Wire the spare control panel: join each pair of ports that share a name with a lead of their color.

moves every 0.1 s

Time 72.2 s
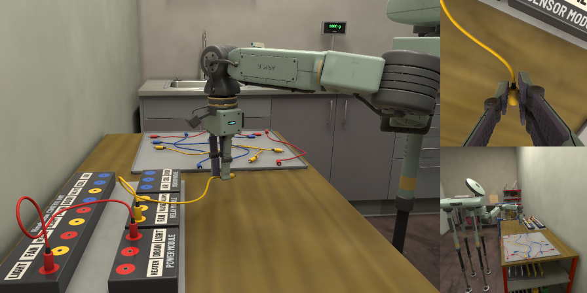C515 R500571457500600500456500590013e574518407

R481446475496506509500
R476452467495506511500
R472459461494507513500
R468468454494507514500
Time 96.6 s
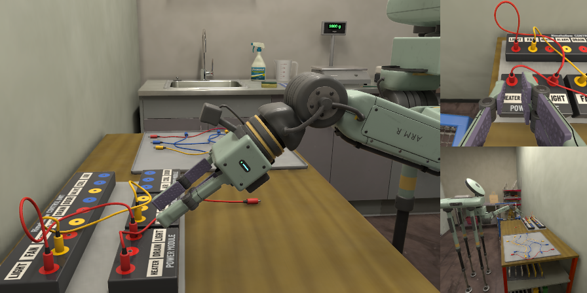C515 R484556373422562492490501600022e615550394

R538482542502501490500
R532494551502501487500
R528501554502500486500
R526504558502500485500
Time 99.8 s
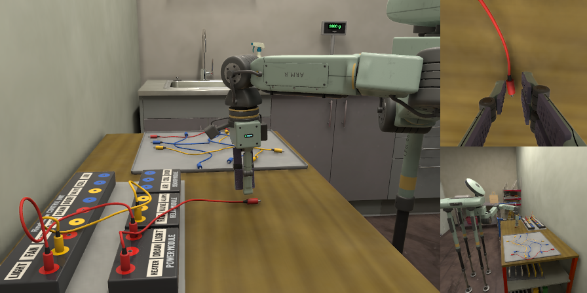C515 R513578451505600501485500599022e586517402

R501507497500493500500
R501512496500492500500
R502514496500493500500
R501513498500495501500
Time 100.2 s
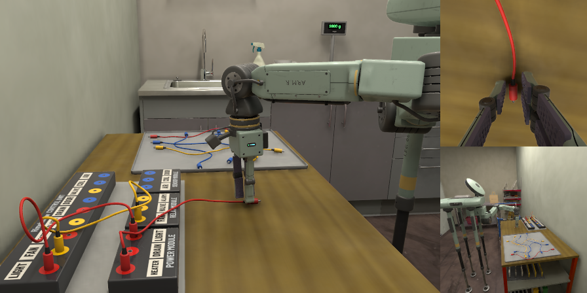C515 R514584449505600501475500597022e587518401

R500510499
hold
R500502500
hold
R500500500500500500490
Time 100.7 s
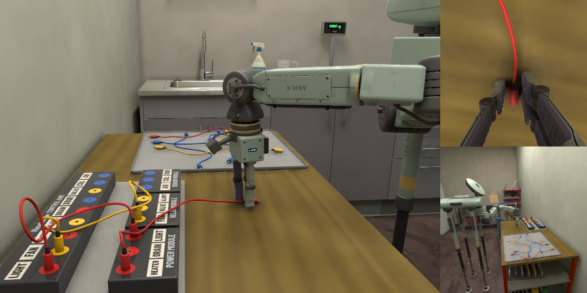C515 R514586449504600501474500597022e588519401

hold
hold
hold
R500500500500500500497
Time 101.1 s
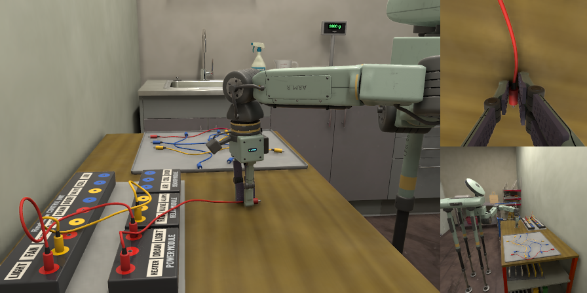C515 R513585449504600501474500597013e588519401

hold
hold
R500500500500500500496
R500500500500500500509
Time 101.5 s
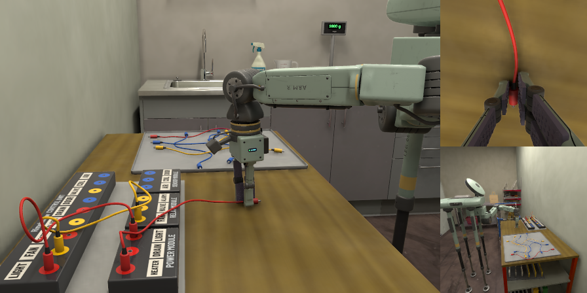C515 R514586449504600501474500597012e588519401

hold
hold
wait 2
R498493498
R496483497499499501500
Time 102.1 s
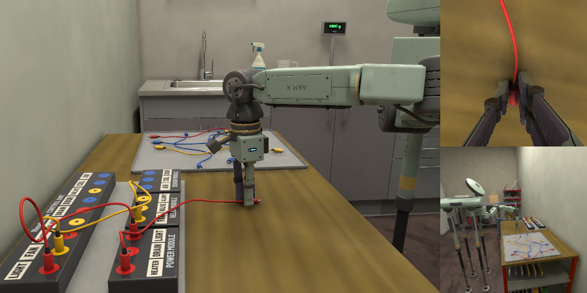C515 R513585449504600501474500597013e588519401

R492468494499497504500
R488455491498495506500
R481447486497494507500e504480506
R474444482496493509500e497489505
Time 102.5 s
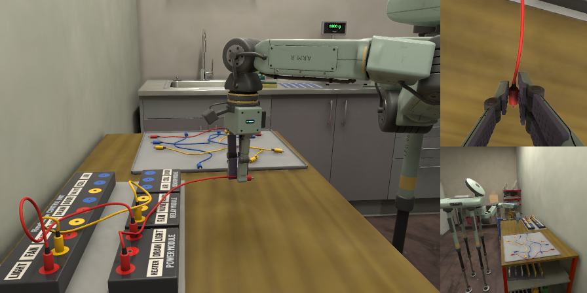C515 R508567445496600499468500595013e590511403

R466451476496492511500e491497504
R459459471495491513500e490495505
R452468466493491514500
R449477465492492515500e482500506
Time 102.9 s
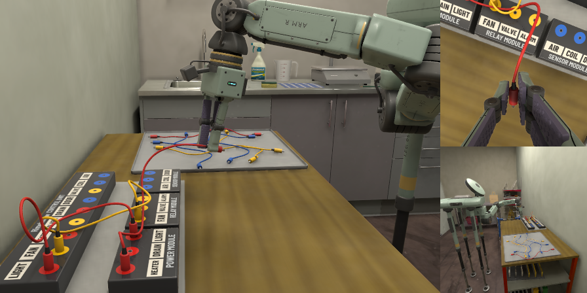C515 R492549434480598491456500590013e585509405

R446483462491491515500e478510504
R446486461491491516500e478508505
R445486461490491515500e478502509
R445486461489491515500
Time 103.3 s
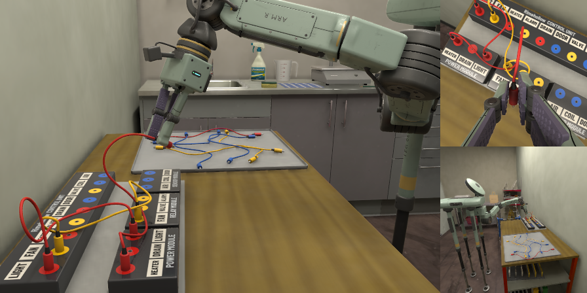C515 R469542418463590476445500584013e576511408

R446489461489492515500
R448495462489492514500
R456510468490493512500
R465526475492495509500
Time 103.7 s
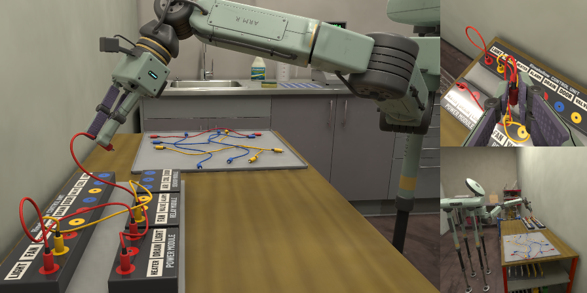C515 R448540403451578460436500577013e565513414

R477542484495497506500
R487551490497499503500
R491554493
R490547492
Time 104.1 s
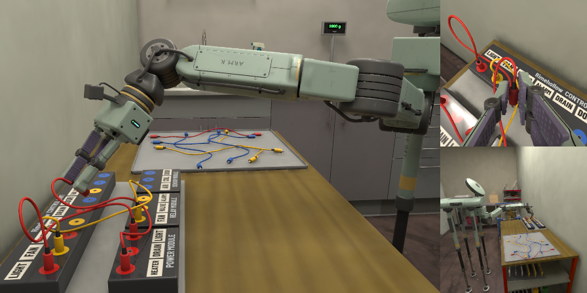C515 R441559398449573454434500575013e562523413

R485532488
R480518483
R481507483
R485503486
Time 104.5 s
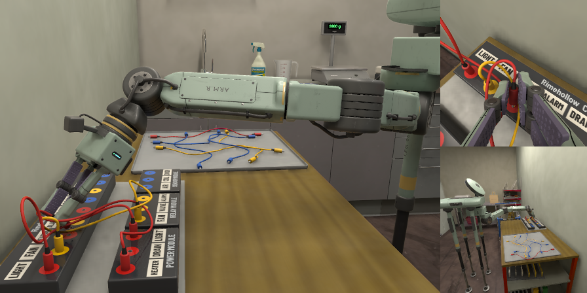C515 R434569392449573455434500575013e555529416

R492500492
R497500497
hold
hold
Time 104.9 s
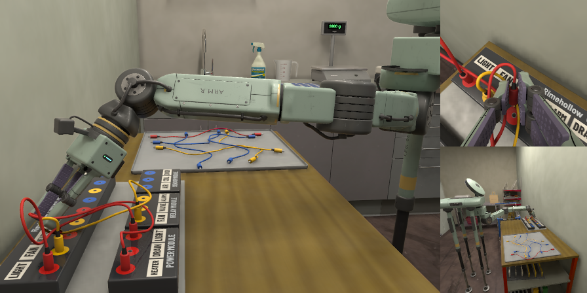C515 R432569390448573454434500575013e553530417

R504502504
R506503508
R502504510
R496504510
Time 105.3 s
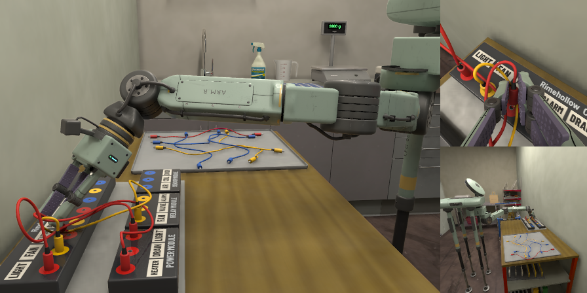C515 R433570393448573454434500575013e555530416

R491503512
R491501511
R495498501
R501496488
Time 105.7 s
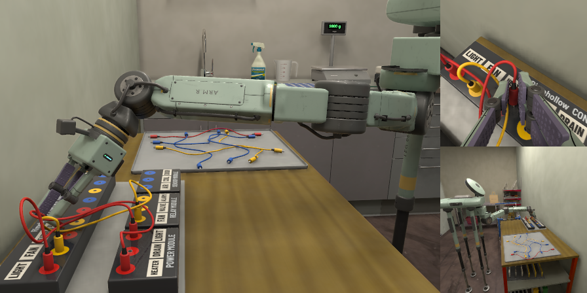C515 R430570395449573454434501575013e552530419

R504495483
R504496486
R502498491
hold
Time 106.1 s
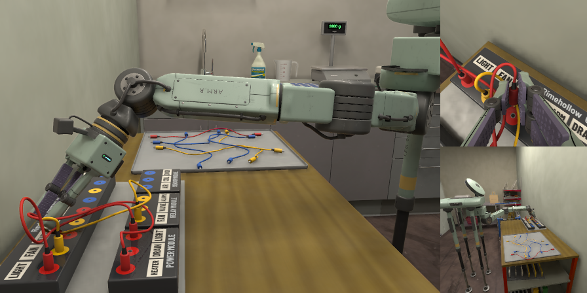C515 R431569390449573455434500575013e553530418

hold
hold
R504503503
R507506506
R506507505
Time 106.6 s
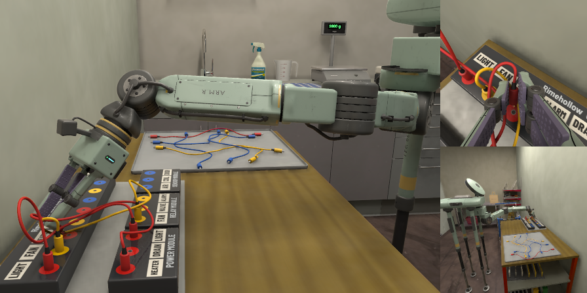C515 R433570391448572454434500575013e555530416

R503507503
R501505501
R501503501
R502502501
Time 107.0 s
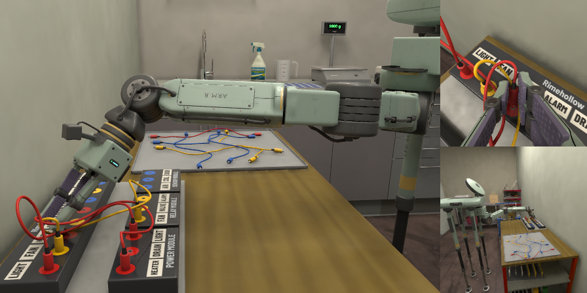C515 R433571392448572454434500575013e555530415

R503500502
R505499504
R507498506
R508498507
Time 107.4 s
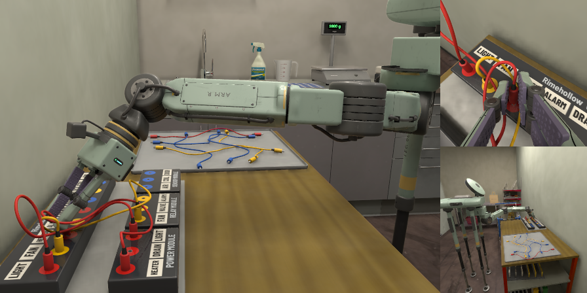C515 R435571393448572454434500575013e557530414

R508499506
R505501504
R503501502
hold
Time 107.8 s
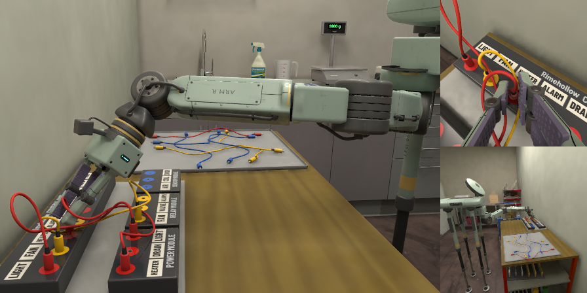C515 R437570395448572454434500575013e559529413

hold
R500501500501500500490
hold
hold
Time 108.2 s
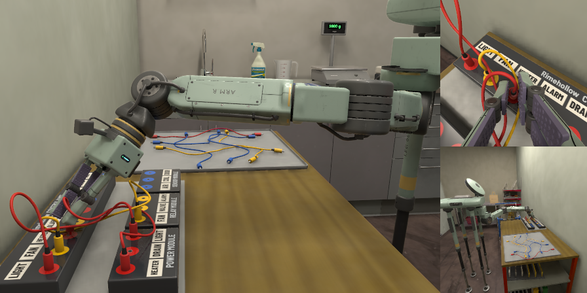C515 R437570395448572455434499575012e559529413

hold
hold
hold
R500501500500500499500
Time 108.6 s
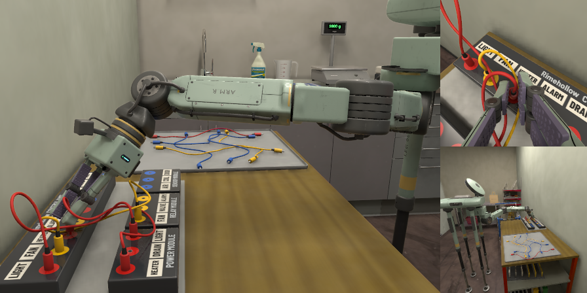C515 R437570395448572455434499575012e559529413

R499501498501500497500
R498502497503500496500
R498508498
R499515498
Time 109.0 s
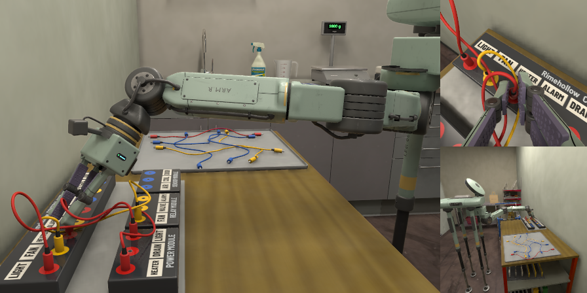C515 R437570395451576457434500575012e557529415

R500524499
R500532499
R500533499
hold
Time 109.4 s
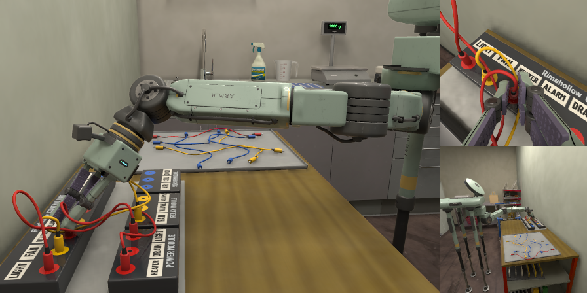C515 R437572395448573456434499575012e558531413

hold
R500516498
R500504498502499496511
R500501499
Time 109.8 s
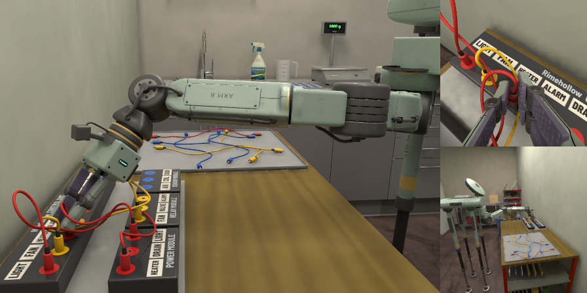C515 R437572395449574456434499575013e558530414

R500500499501500498500
R499501500
R499501501
R502495503
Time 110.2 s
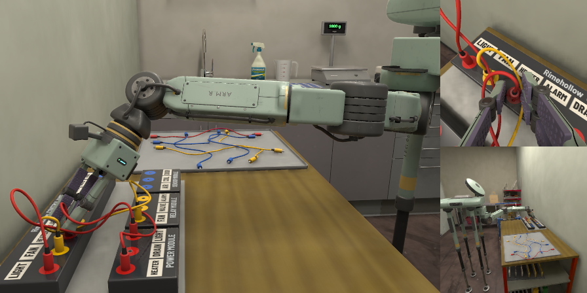C515 R437572394451576457434500575022e557530414

R506488506
R513474511
R519462517
R524454524500502499500
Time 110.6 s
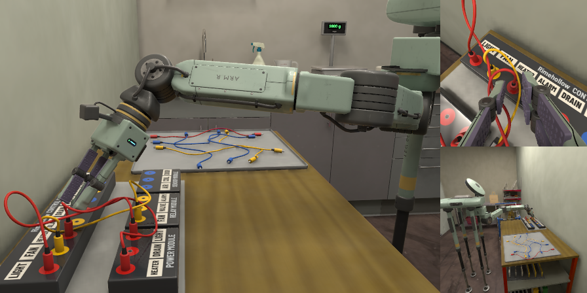C515 R442562399450575457434500575023e561524412

R526456531501505498500
R528466541502511497500
R528477549503516496500
R527489554503521494500
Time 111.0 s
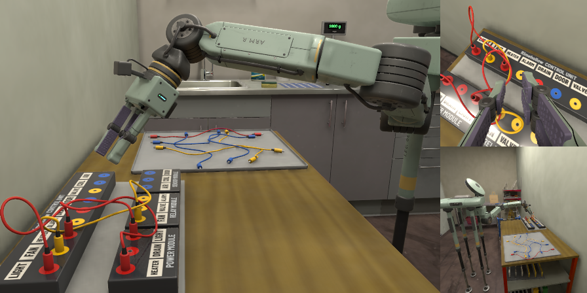C515 R453548415447578466446500584023e571515409

R525497557503524493500
R525502558503526493500
R526502560503527493500
R526502558502526492500
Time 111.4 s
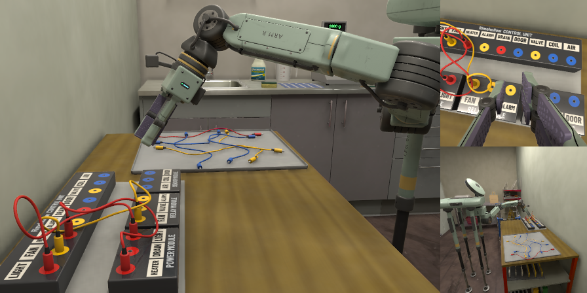C515 R465547439446584488479501598023e576515406

R525502558502526492500
R525502559501526492500
R525502558500526492500
R526503558499527492500
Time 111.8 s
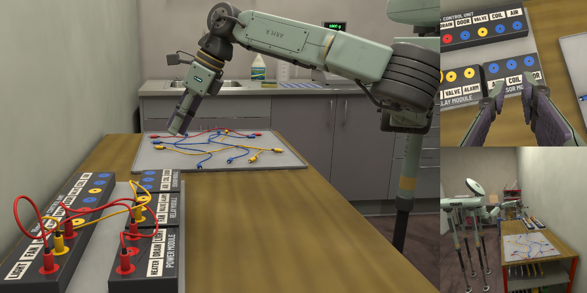C515 R476548463455589506516501599023e574516407

R525504557498529492500
R525506555497531491500
R524507554496533491500
R524508552495535491500
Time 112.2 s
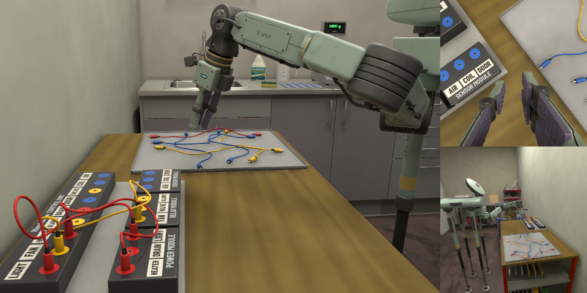C515 R487550486472594518557501582023e564517413

R523509550493537491500
R521510546492537492500
R521512545490538494500
R520513542489539496500e466503534
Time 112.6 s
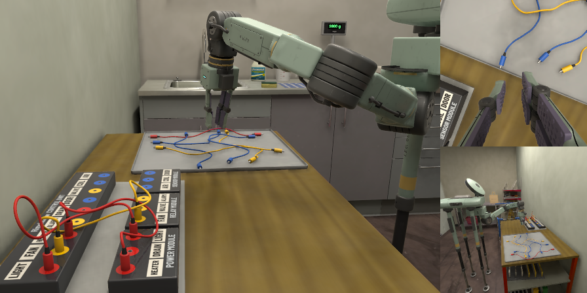C515 R496554506492598516591501541023e550517424

R519515540489540497500
R517522538489540498500
R516530534489536499500
R512536526492527501500
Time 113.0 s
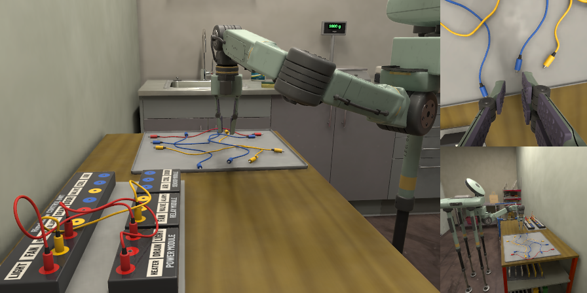C515 R504563522500600501599500485023e538519440

R508539517495518501500
R504532508497509501500
R501522504499504501500
R500510501
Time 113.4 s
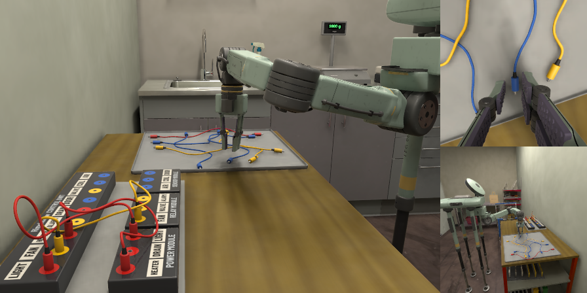C515 R506577527498600495595500467023e534524444

hold
hold
hold
R501504500500498500500
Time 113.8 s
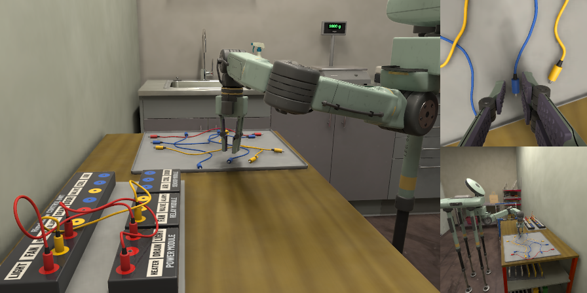C515 R506577527498600495595501467023e534524444

R501509500500497500500
R501513500500497500500
R501514500500497500500
R500513499
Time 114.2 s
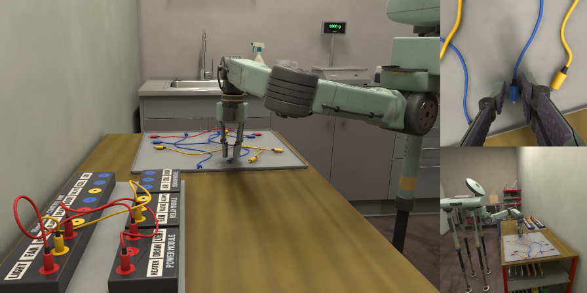C515 R507583527498600495596500472023e534526443

R500510499
R500505500
hold
R500500500500500500489
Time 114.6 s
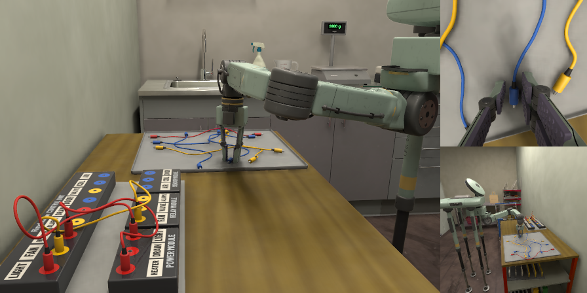C515 R507585527498600495596500472023e534527443

hold
hold
hold
R500500500500500500497
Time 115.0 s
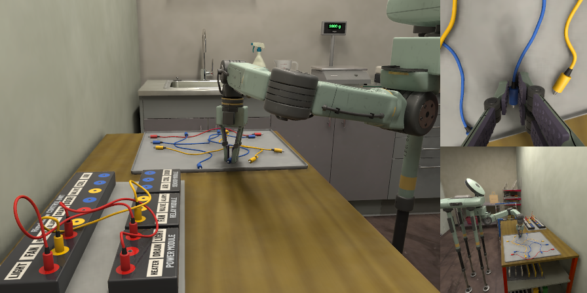C515 R507585527498600495596500472013e534527443

hold
hold
R499493503501500499496
R498484506503500499509
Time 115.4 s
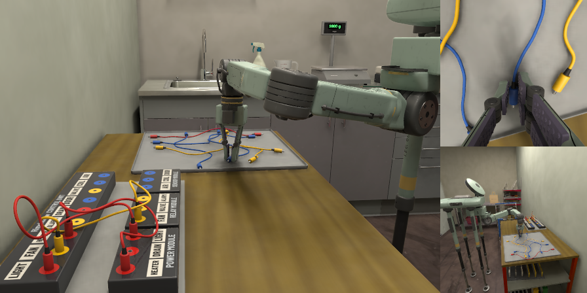C515 R507583527499600496596500472012e534527443

R497468511505500499500
R495456515507499498500
R494445519509496497500
R493440521511494497500
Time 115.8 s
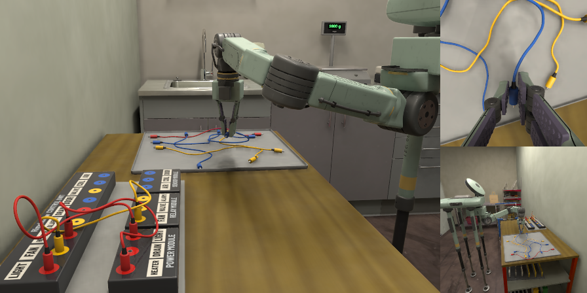C515 R504563534502600507597500476012e534522446

R493439521511493498500
R493439521511491498500
R493438522512490498500
R493439522512490499500
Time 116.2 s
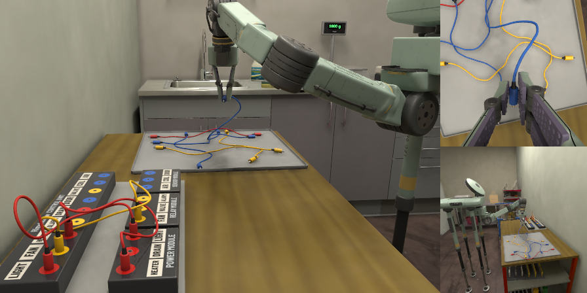C515 R502537543503597524599500488012e534513451

R492438522512490500500
R492438522512490500500
R492438522513489500500
R492439522512489501500
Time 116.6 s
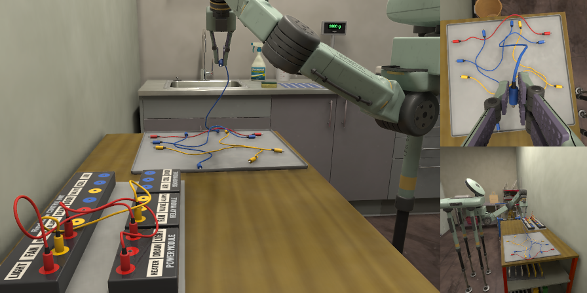C515 R498511552499591541600500503012e535504459

R492437523512490501500
R493440521512490502500e501486526
R493442519512490502500e501489525
R494446515511489502500e502490523
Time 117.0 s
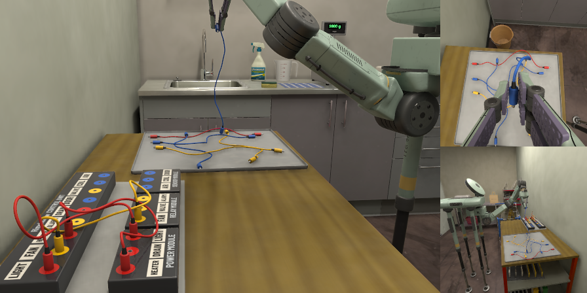C515 R496485561491583555599499517012e537496470

R500456503510489503500e504492506
R507473489508490503500
R513491471505490502500
R519506458503491501500
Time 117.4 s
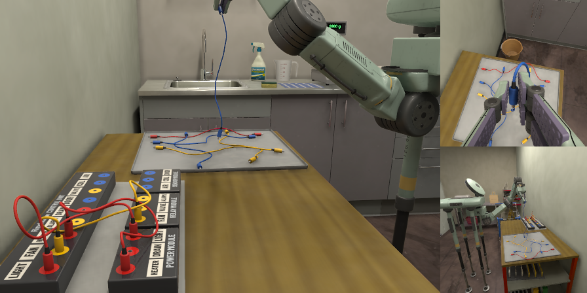C515 R500476554479577560595501532012e539494465

R523517450502491500500
R524522446501492499500
R524522444500492499500e517524446
R523521442499492499500e522523449
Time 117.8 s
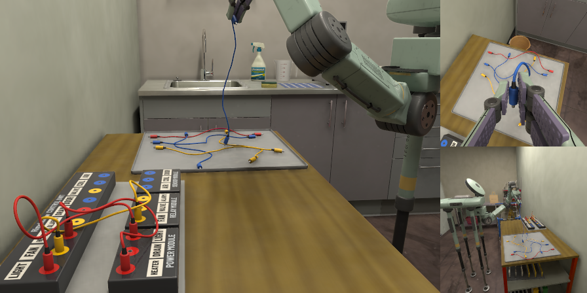C515 R508483534472575559590501543012e545503439

R521518440499492499500e530519450
R519515437500492499500
R516512436500491499500
R512509436499491499500
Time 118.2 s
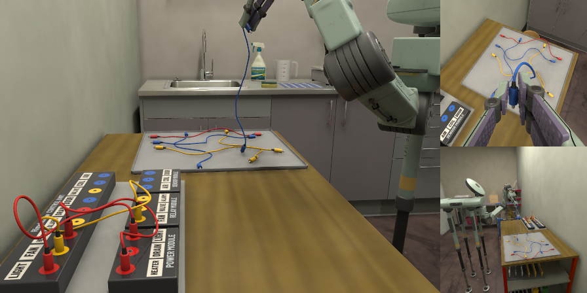C515 R517490505463575555583500555012e558512419

R509505435499492500500e541513466
R508502433500492500500e546511468
R507501434500492500500e547508473
R506501434500491500500e553503477
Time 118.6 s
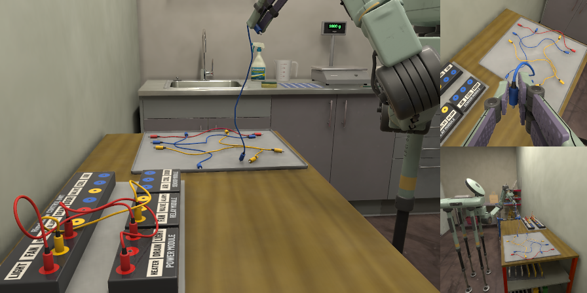C515 R520491477457574551576500565012e576518406

R506500433500491500500e555499481
R507499435500492500500e551500486
R506500436500492500500e546501490
R506501435500491500500e543499494
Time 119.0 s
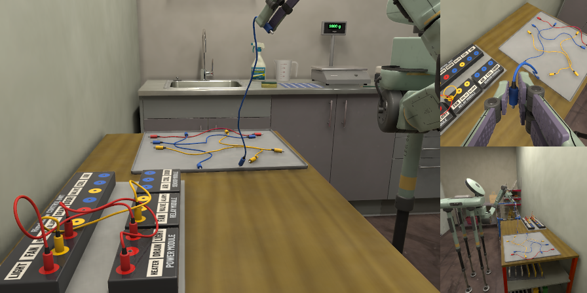C515 R522491449451574546568500574012e598519399

R506501435500491500500e538498497
R506502434500491500500e537496499
R506506435499491500500e529501499
R506511436499490501500e524505499
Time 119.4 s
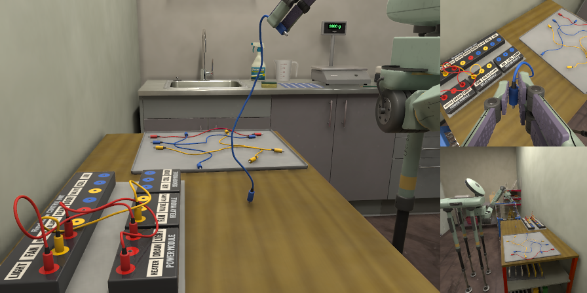C515 R524492425446574540559500581012e613518398

R506518438500490501500e527506500
R506524438500490501500e525509499
R505530442500490500500
R501534449500490500500
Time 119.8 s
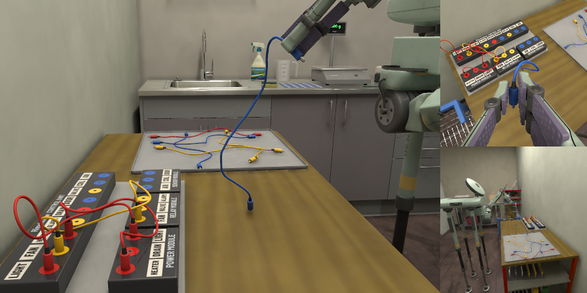C515 R527503396439573532546499589012e622523397

R494534466500490501500
R487533484499490501500
R478531508499490500500
R470528527500490500500
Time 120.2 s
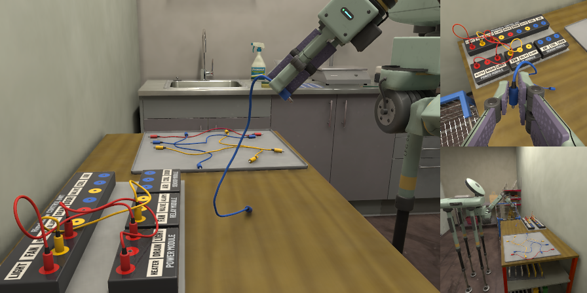C515 R520517393435573522532500595012e625532396

R466524542500490501500
R465521549500491501500
R465520552501492501500
R464520553501492501500
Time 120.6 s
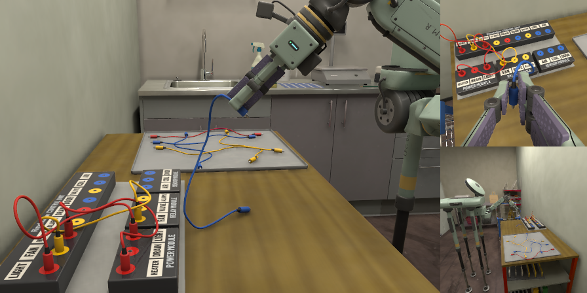C515 R505526413432572513519500598012e622533395

R465520553500492501500
R465519553500492501500
R464519554500492501500
R464519553501492501500
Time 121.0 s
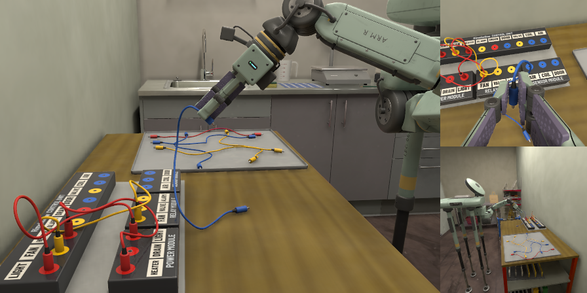C515 R491535435430572505508500600012e611526396

R464520553501492501500
R464521552500492501500e446489510
R464526548500491501500e443495512
R465533542500491501500
